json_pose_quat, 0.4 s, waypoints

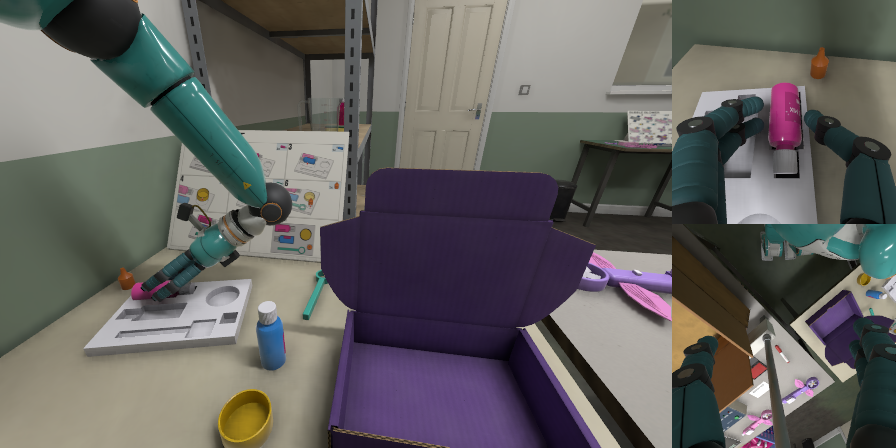R 230 -190 470, 2 19 -98, -1 98 19, 126, tips 0 -75 146, 12 74 147, -12 74 147. L 233 562 40, -69 46 -56, 63 77 -14, 39, tips 0 29 146, 12 -27 147, -12 -27 147. Base. Head 46 24. Camera 173 66 324, 64 66 -40, 72 -70 0
{"right": {"position": [0.230, -0.190, 0.470], "rotation": [0.009, -0.002, 0.996, 0.093], "gripper": 0.126, "thumb": [0.000, -0.075, 0.146], "index": [0.012, 0.074, 0.147], "middle": [-0.012, 0.074, 0.147]}, "left": {"position": [0.233, 0.562, 0.040], "rotation": [0.461, -0.327, -0.819, -0.096], "gripper": 0.039, "thumb": [0.000, 0.029, 0.146], "index": [0.012, -0.027, 0.147], "middle": [-0.012, -0.027, 0.147]}, "base": [0.000, 0.000, 0.000], "head": [0.801, 0.415]}

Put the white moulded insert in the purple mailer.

{"right": {"position": [0.230, -0.191, 0.470]}, "left": {"position": [0.233, 0.562, 0.076], "rotation": [0.460, -0.328, -0.820, -0.097], "gripper": 0.040, "index": [0.012, -0.028, 0.147]}}
